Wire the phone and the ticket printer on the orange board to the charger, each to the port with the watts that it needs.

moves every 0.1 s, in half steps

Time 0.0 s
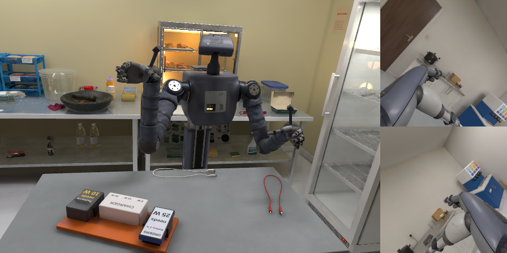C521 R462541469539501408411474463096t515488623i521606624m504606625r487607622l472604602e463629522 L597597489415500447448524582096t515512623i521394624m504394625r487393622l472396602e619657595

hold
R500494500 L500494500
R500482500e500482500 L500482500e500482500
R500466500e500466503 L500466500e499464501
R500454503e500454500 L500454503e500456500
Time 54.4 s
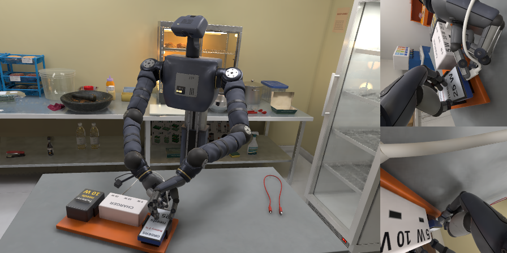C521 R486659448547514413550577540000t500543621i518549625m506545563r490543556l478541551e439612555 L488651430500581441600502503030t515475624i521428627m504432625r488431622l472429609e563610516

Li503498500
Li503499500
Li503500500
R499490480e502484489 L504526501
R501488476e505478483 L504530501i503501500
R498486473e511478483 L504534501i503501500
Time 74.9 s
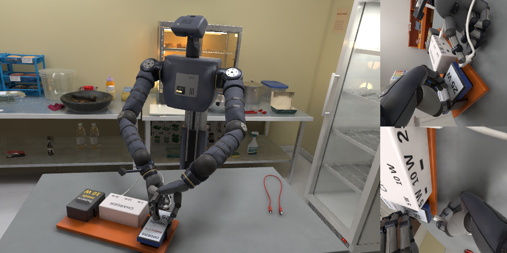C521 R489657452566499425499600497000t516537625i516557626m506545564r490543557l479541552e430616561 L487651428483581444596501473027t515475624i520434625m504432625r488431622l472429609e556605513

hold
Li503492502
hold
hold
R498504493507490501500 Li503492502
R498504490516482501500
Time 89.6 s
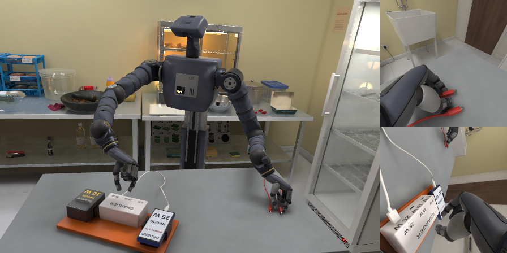C521 R452636445499582443600499498010t515529624i515565625m507544574r490540566l479539559e420582547 L601665465489582444402500519003t516468625i516444626m506457575r490460567l479461560e598636576

Lt499495500i501506499
Lt499498500
Lt500490496i502511496m500500498r500500498l500500499
Lt501481493i504519492m500500497r500500497l500500497
Lt501476490i504524489m500500497l501500497
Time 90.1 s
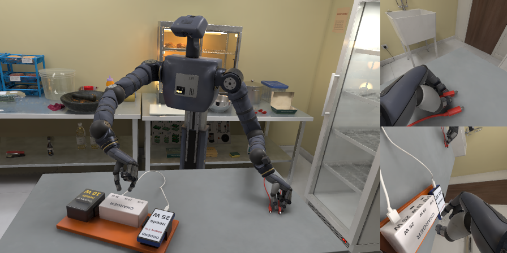C521 R452636445499582443600499498010t515529624i515565625m507544574r490540566l479539559e420582547 L601665466489582444402500519000t516467624i516448626m506456573r490460565l479461559e598636576

Lm500500497r500500497
Lm500500497r500500497l501499497
Lt501484495i503517493m500500497
L500500500t500490497i502512496m500500497r500500497l500500498
L497482500t500489496i502513495m500500497l500500498
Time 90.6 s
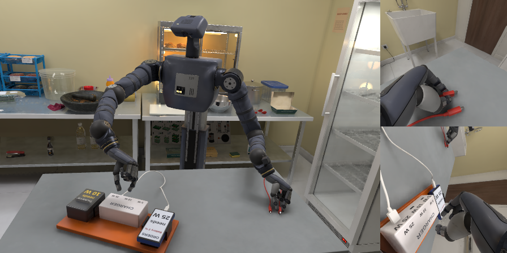C521 R452636445499582443600499498010t515529624i515565625m507544574r490540566l479539559e420582547 L601665466489582444402500519000t516466624i517447626m506456568r491460561l479460555e598636576

L490456502t500489497i502512496m500500497r500500497l500500498
L469430504496502502500m500500497l500499498e505496491
L438416511493506504500r499499498l500499498e497500492
L411424516491510513500t501487496m500499498e483508495
L395442519490512526500t502484495i502514495l500499499e469516498
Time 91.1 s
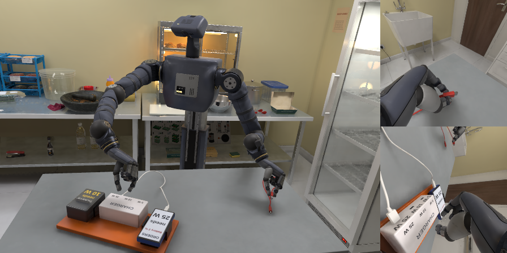C521 R452636445499582443600499498010t515529624i515565625m507544574r490540566l479539559e420581547 L588648468483578440403496524000t515467625i517448626m506456564r490459557l479459551e597636575

L387458518493512534500t502482494i503516493r500498499e457520496
L382470516497512541500t502480493i503518492e447522489
L379478516502512545500t503478492i504520491e440520485
L377482514506512546500t503476491i504523490e434520485
L379484513507510545500t503480493i502520491e429516483
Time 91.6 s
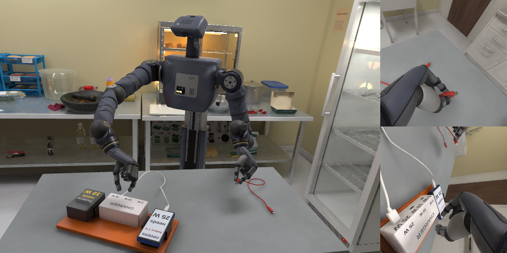C521 R452636445499582443600499498010t515529624i515565625m507544574r490540566l479539559e420581547 L554639472449564443414461533000t515466624i517448626m506455563r490457556l478458551e582642572

R500500500 L377484512507510545500t503483494i503518492e434514483
L376484510509510546500t503484495i502515494e458506477
L379486507512510546500t503487496i501513495r500499499e481498471
L378486504513510548500t503484495i502516494e489494465
L377486503515510549500t503482494i503519493e487492464
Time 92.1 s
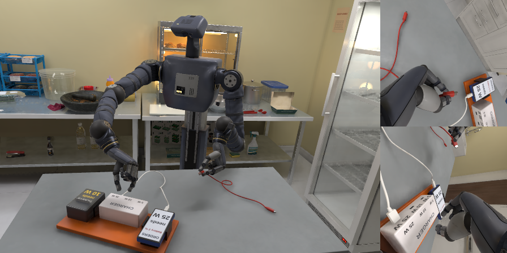C521 R452636445499582443600499498010t515529624i515565625m507544574r490540566l479539559e420581547 L519634475421540453442426534000t515466624i517447626m506455563r490457556l478458551e571643565

L377488500517510549500t504480493i504521491e483492465
L377490497519510550500t504477491i504522490e480492465
L380496495522510550500t504476491i503523489e480492465
L385502491523510549500e487488464
L388516486526508543500e486486459
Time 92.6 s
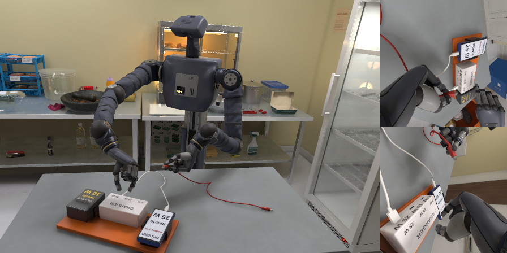C521 R452636445499582443600499498010t515529624i515565625m507544574r490540566l479539559e420581547 L484630474406506465486403521000t515466624i517448626m506455563r490457556l478458551e565640555

L390536483527506533500e458488466
R500510500 L406556478526504519500e440492477
R500528500 L427572476524500503500e443488479
R500538500499498501500 L454578473520498496500
R503536500 L476576473514498494500
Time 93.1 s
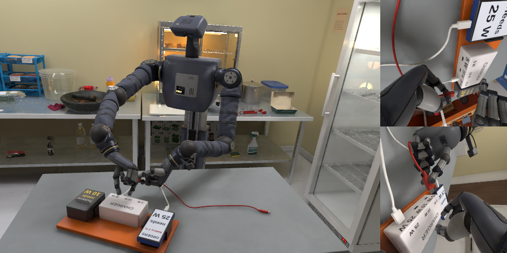C521 R452641445499582443600500499010t515529624i515565625m507544574r490540566l479539559e423584546 L461645469405499468501400499000t515466624i517448626m506455563r490457556l478458551e552637547

R503532500 L490566472508498494500t502476491i505525488
R503528500 L496554472506498497500
R499524501 L496538475
R499518501 L498524479e501490479
R499514501501500501500 L499512486t502480493i504521491e506492481
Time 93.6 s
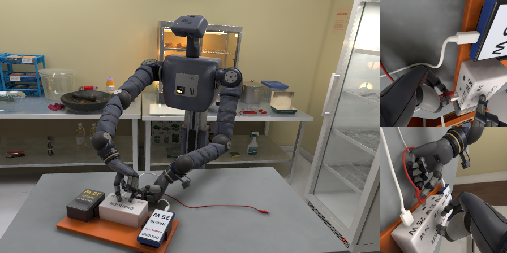C521 R453647445499581442600500499010t514529624i515565625m507544574r490540566l479539559e427587546 L458657462406503467499400494000t515466624i517448626m506455563r490457556l478458551e548634543

L503508491t502486496i503515494
Lt501489497i502513495
Rt502500500
Lt502488496
Lt503487496i502512496
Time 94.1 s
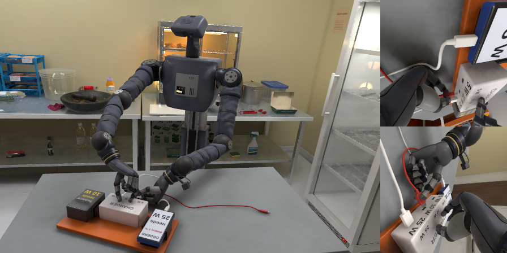C521 R453647445499581442600500499010t514529624i515564625m507544574r490540566l479539559e428587545 L459658461406503467499400494000t514467625i516448626m506455563r490457556l478458551e548634542

L500502497
L498502496
L498502496
Rt503500500
Ri500500501 L500502497
hold
R497514500 L500502497501500499500
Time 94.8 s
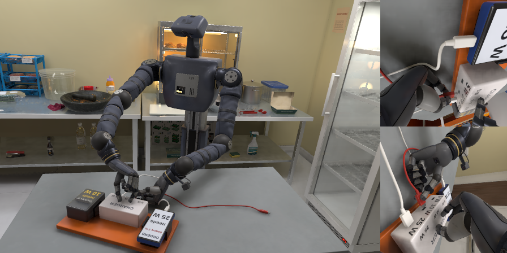C521 R453647445500581442600500499010t515529624i515564626m507544574r490540566l479539559e428587545 L459658461406503467499400494000t515467625i516448626m506455563r490457556l478458551e548633542

Ri500501500 L500502497510498495500
L498502496515498495500
Ri500501500 L498502496511498497500
L498502496504500498500
Rt503500501i500501500 L498502496
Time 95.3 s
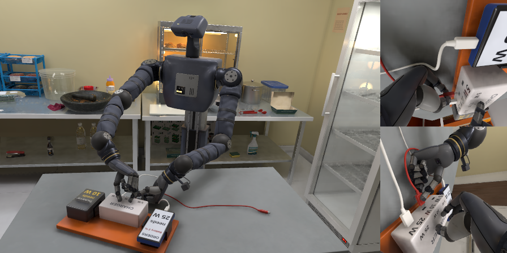C521 R453647445499581442600500499010t515529624i515564625m507544574r490540566l479539559e428587545 L459659460406508466496401486000t515467625i516448626m506455563r490457556l478458551e547632540

hold
hold
hold
L500502494
hold
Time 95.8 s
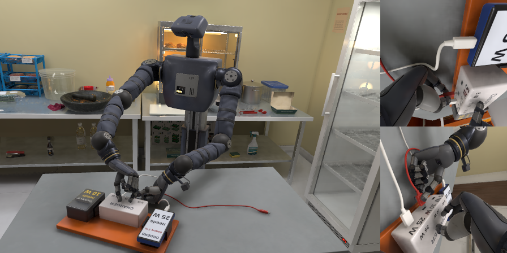C521 R453647445499582442600500499009t515530625i515565625m507544574r490540566l479539559e428587545 L459658460406508466496401487000t515467625i516448626m506455563r490457556l478458551e547632539

L498502493
L498504493
L497504492
Rt504498500 L497502492
hold
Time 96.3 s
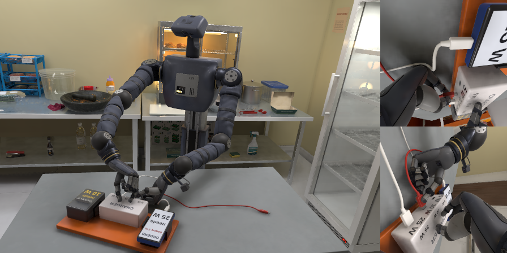C521 R453647445499581442600500499009t515530624i515565625m507544574r490540566l479539559e428587545 L458659459406508466496401486000t514467624i516448626m506455563r490457556l478458551e546631539

Lt503486496i503513495
Lt503484495i503516494
Lt503482494i502518492
Lt503481493i501522490
Lt504479492i500523489
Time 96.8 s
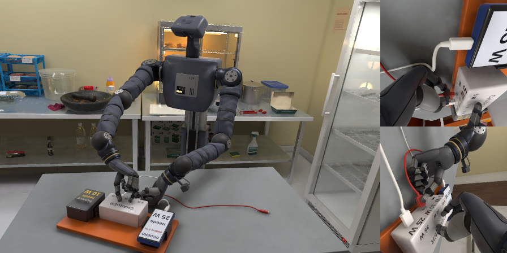C521 R453647445499581442600500499010t515529624i515564625m507544574r490540566l479539559e428587545 L458659459406508466496401486000t514465624i519448626m506455563r490457556l478458551e546631539

Lt505477491i501525488
Lt505481493i502521491
Lt505487496i502514495m500499499
Ri500501501 L500504497503500506500t505489497i501512496
R497516500 L497502497506498511500t505486496i501514495
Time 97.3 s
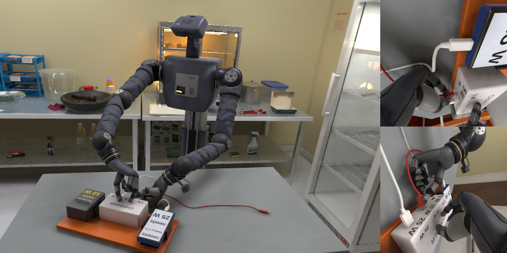C521 R453647445499581442600500499010t515529624i515564625m507544574r490540566l479539559e428587545 L458658459406506466499401485000t514467625i517449626m506454562r490457556l478458551e546631539

L497502497507496510500t505483494i502516493
R497518500t504499501 L497504494t505484495i502513495
Lt504487496i501511496
Lt504486496i501515494
Lt505484495i503518493
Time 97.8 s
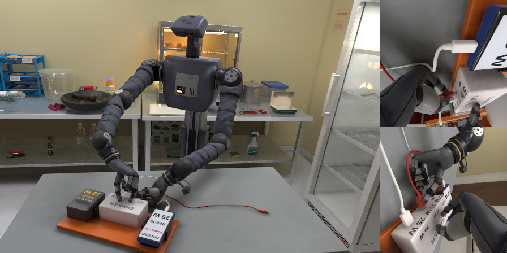C521 R453647445499581442600500499009t515529625i515564626m507544574r490540566l479539559e428587545 L458658459407504465503402483000t514466624i516448626m506454562r490457556l478458551e546632539

Lt506482494i504520492
Lt506479493i504523490
Lt505478492i502524489
Ri501502500 Lt506475490
L498504493t506473489i505526487
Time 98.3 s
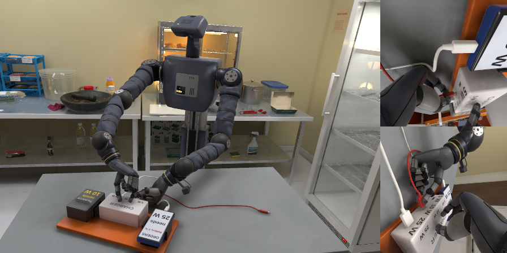C521 R453647445499581442600500499009t515529625i515564626m507544574r490540566l479539559e428587545 L458658459406504465503402483000t514466624i517448626m506454562r490457556l478458551e546632539

Rt505498500 L497504489507500498500t506471488i505528486
L495504485514500497500t507471487i505529485
L495504485511500497500
Ri500502500 Lt510472488
L495500490
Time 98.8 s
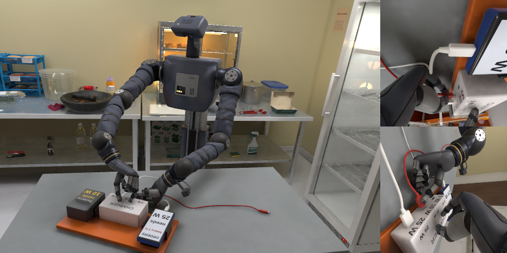C521 R453647445499581442600500499010t515529624i515565625m507544574r490540566l479539559e429587545 L458659458406508465501403476000t511464624i517448626m506454562r490457556l478458551e544630537

hold
Rt502502500i501498500 L494498489
Rt501507499i501493499m500500498r500500498l500500498 L491496483503500500500
Rt502513497i502488497m500500497r500500497 L488492481504500498500t512472488
Rm500500497r500500497l501500497 L488492481504500498500
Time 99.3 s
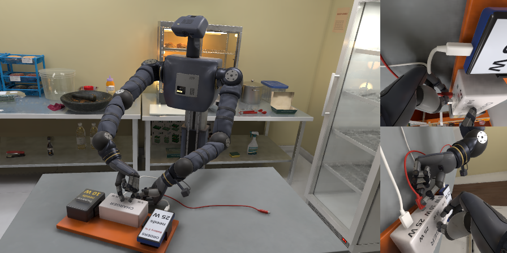C521 R454647445499581442600500499000t516538622i516560624m507544572r490540563l479539558e429587545 L458659457406510466500404473000t511463623i517447626m506454562r490457556l478458551e544629535

Rt501504499i501493498m500500497r500500497 Lt507474489i506531484
Rt500497501i500499500m500500497r500500497l501501498
Rt500494502i500502501m500500497r500500497l500500498
Rt499493502i499503501m500500497r500501498l500500498 L490494485500498500500
R493518499t500494501i500504501m500500499r499501500 L488490481507498498500
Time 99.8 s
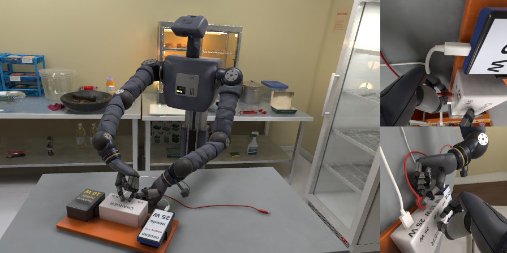C521 R453647445499581442600500499001t515535623i516559624m507544567r490540560l479540554e429587545 L458659457407511466499404471000t509463623i516447626m506454562r490457556l478458551e543628535

R494520497t500495501i499504501m500500501r499501501l500500501 L486488476511500497500
Rm500500503r500500502l500500502 L486490476510500498500
Rt501497501r500500503l500500502
Rm499500503l500500502
Ri500504502r500500502
Rl501500501 L488492481500498500500
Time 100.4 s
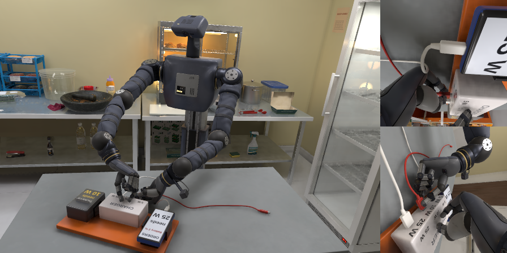C521 R453647445499581442600500499003t514533624i516559624m506544571r490541563l478540557e429587545 L457658456407515467497406465000t507461622i516446626m506454562r490457556l478458551e541625531

Ri499504501m500500501r500500501 L488490478508498497500
Rl500500501 L489488474515500495500
Rt501498500m500500501r500500501 L489490474511500497500
L491492478503498500500
hold
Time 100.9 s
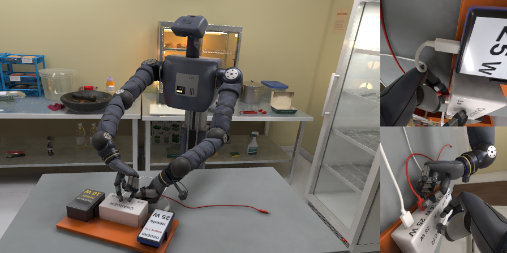C521 R453647445500581442600500499005t514532623i516560624m506544572r490541564l478540558e429587545 L457658455407521469494410456000t505459621i516446626m506454562r490457556l478458551e539620527

hold
Rt501500500i500502501r500500499 L494496492
Rm500500499l501500499 L499498499
Rt501501500m500500498r500500498 L500500500
L501502501
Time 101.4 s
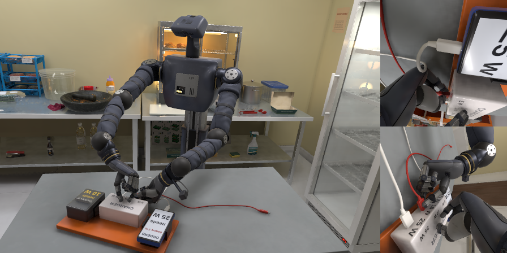C521 R453647445500582442600500499004t514532623i516559624m506544572r490541563l479540557e429587545 L457658455407520468495410457000t506459621i517446626m506454562r490457556l478458551e539621528

Rl500500499 L501502501
Rm500500499
hold
Rt501499500
Rt501499501 Lt508483494i504524489
R496518502t501498501i499504501m500500501r500500501l500500501 Lt503494498i501509497
R496516502t501496501i499506502m500500502r500500502l500500502 L500502497t500501500i500499500
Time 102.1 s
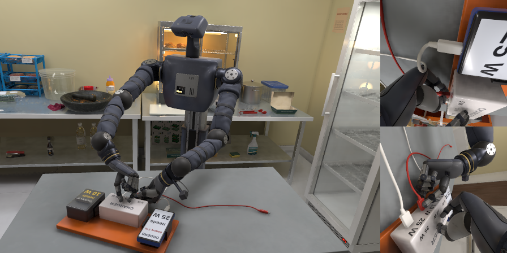C521 R453647445500581442600500499004t514533623i516559624m506544570r490541563l479540557e428587545 L457658455407520468495410457000t506460622i517446626m506454562r490457556l478458551e540622529

R496512502t501494501i499507502m500499503 L500502497t500502500i500498500
R497510500i499507502m500500502r500500502l500500502 L501502499t501503500i500498500
R497504500t501496501i499508502m500500502r500500502 L510502504t501504500i500497499
R496496502t501497500i499508501 L522502512t505508502i499491499m500499503r500502504l500502504
R494484503t501497500i499508501l501499500 L535500521t506506502i498492498m500501505l500501503
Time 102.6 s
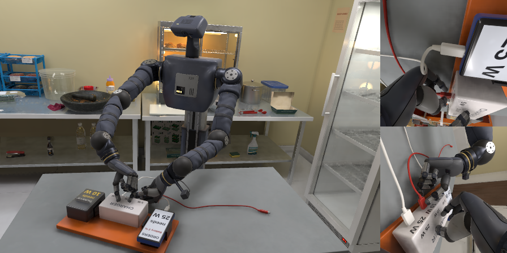C521 R452647445499582443600500499013t515527624i515566626m506543574r490541566l478540559e426587546 L459658456407520468495410457004t507466622i517440626m506454563r490457557l478459552e542624530

R493470502t501499500 L541492530499502499500t506503502i498496500m500502508r500502507l501502506
R489460503t500501500i500499500 L538466533488510492500t504500501i499501500m500501504r500500504
R489456506i500497500 L529440530478518485500m500502505r500500504l500500503e544506500
R489460503 L524424525472522483500t502500500m500501504l500500502e541494486
R490466502 L521418522471522481500i500501500r500500502l500500502
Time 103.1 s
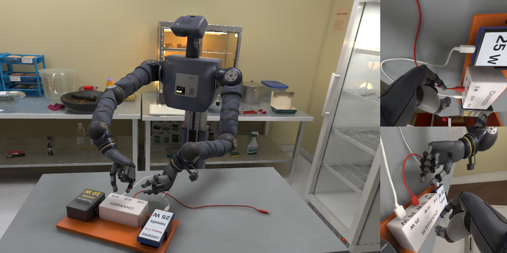C521 R449637446499582443600501499014t515527624i515568626m506543574r490540566l479539559e419582547 L469646464407525475483406471007t514469624i515437625m506457572r490459564l478461558e553628533

R493472502 L516426518475520483500m500499502
R494476503 L512440514480518487500r500501501
R494484503 L509456511484514491500r500501501
R496488502 L506472508490508493500
R500494500 L502486504
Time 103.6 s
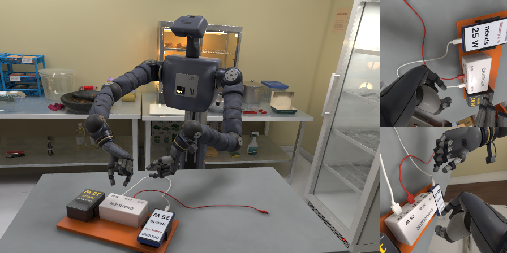C521 R448631446499582443600500499013t515527624i515567626m506543574r490540566l479539559e416579548 L472632468407533483469405492007t515469624i515437626m506456574r490460566l479461560e557625529

hold
hold
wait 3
L500498503
hold
hold
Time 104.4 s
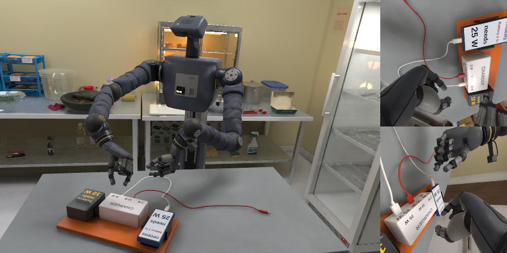C521 R448631446499582443600500499013t515527624i515567626m506543574r490540566l479539559e416579548 L472631469407533483468405492007t515469624i515437626m506456574r490460566l479461560e557625528

hold
B500500503
B500500512
B500500524
R504500498 L504500498 B500500537
B500500548
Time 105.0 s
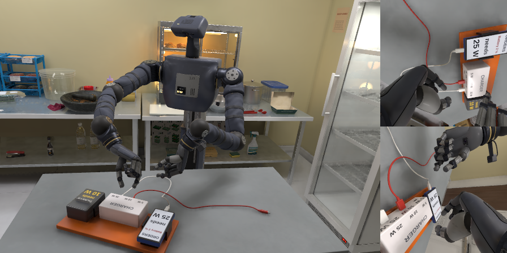C521 R459631442503582443600500505013t515527624i515567626m506543574r490540566l479539559e421579542 L482631466408533477469406490007t515469624i515437626m506456574r490460566l479461560e563625532

R506500500 B500500558
L503498500 B500500565
R501498501 B500500571
R501498501 L501498501 B500500574
B500500575
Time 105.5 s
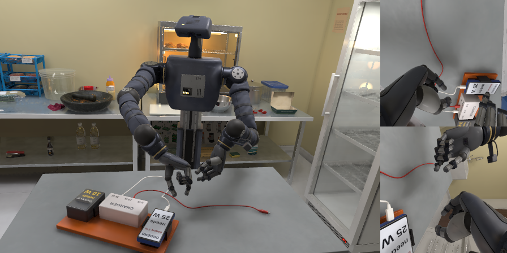C521 R506631435517582445595500530013t515527624i515567626m506543574r490540566l479539559e443579522 L522631464417533454473405482007t515469624i515437626m506456574r490460566l479461560e584624548

L501500501 B501500574
B501500571
R500500500 B500500565
B500500558
B500500548
